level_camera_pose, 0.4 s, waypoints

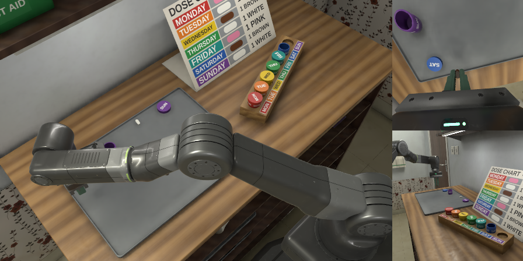R -333 945 489, 0 100 0, 51 0 -86, 9. Base. Camera 1856, -1 81 58, 100 2 0
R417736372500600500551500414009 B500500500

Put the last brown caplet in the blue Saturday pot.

R429727383500600500554500416000
